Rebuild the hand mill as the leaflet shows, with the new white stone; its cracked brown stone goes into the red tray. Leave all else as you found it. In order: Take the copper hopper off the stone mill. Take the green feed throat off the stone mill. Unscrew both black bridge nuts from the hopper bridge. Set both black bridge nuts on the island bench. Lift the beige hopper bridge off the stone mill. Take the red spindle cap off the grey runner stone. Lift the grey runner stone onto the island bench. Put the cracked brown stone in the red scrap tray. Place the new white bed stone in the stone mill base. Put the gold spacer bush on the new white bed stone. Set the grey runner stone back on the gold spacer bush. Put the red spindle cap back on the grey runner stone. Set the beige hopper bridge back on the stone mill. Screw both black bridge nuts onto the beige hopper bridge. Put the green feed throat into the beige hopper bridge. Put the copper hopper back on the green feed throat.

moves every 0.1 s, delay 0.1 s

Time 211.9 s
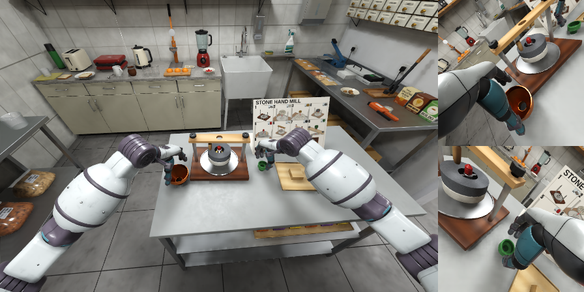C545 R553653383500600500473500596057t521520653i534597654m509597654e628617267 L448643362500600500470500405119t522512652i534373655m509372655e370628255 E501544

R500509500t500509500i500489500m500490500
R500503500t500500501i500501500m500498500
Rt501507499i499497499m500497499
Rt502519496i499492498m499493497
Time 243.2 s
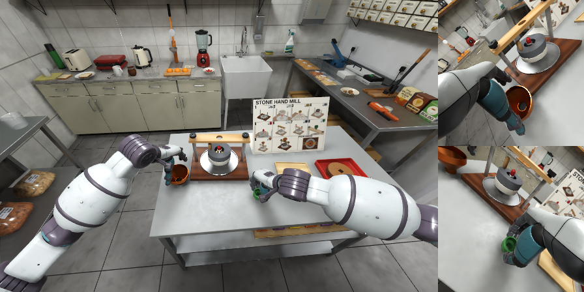C545 R541658343500600500474500597040t521526653i534587654m509587654e650589264 L448643362500600500470500405119t522512652i534373655m509372655e370628255 E501544

R499489501t502529492i498484496m499486496
R497477502e501491507
R490466505e497490515
R483459510e492494523
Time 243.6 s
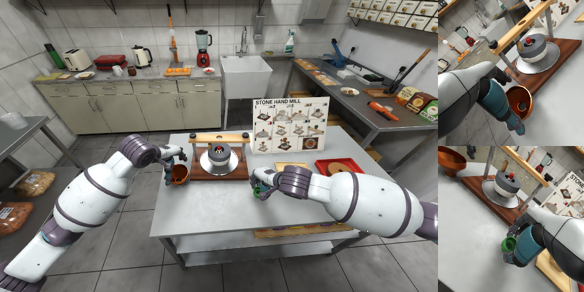C545 R540653343500600500474500597039t522527653i534587655m508586654e650587265 L448643362500600500470500405119t522512652i534373655m509372655e370628255 E501544

R475458514e485499531
R470461517e479502536
R469462521e475501539
R470464522e473499539
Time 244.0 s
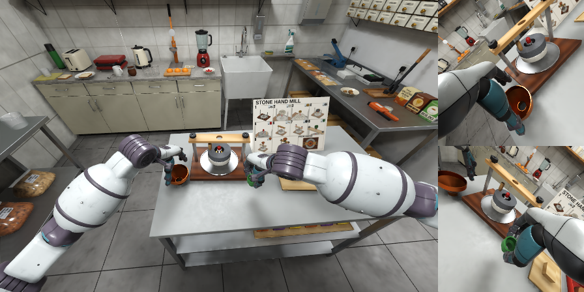C545 R530635348500600500474500597039t522527653i534587655m508586654e644586277 L448643362500600500470500405119t522512652i534373655m509372655e370628255 E501544

R470465525500499500500e472497539
R472465529
R474469532
R475470535
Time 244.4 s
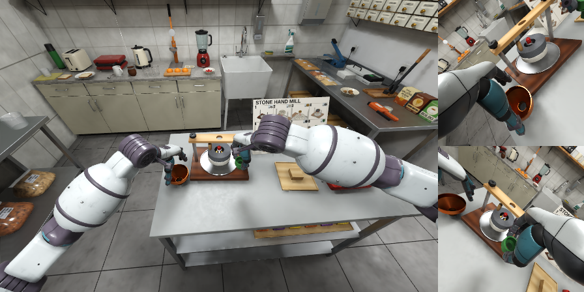C545 R518620359500600500473500596039t522527653i534587655m508586654e632585294 L448643362500600500470500405119t522512652i534373655m509372655e370628255 E501544

R476471538
R477472539
R478473538e471485529
R478476537501499500500e472484526
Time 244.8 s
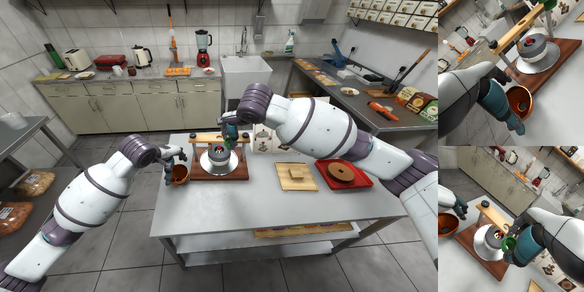C545 R507608375500600499473501596039t522527653i534587655m508586654e619581308 L448643362500600500470500405119t522512652i534373655m509372655e370628255 E501544

R480489535
R483506529
R491516517
R497517505
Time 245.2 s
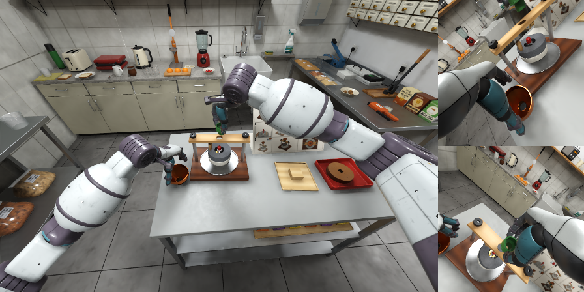C545 R498603390500600499472501596039t522527653i534587655m508586654e607578318 L448644362500600500470500405119t522512652i534373655m509372655e370628255 E501544

R501511500
hold
hold
hold
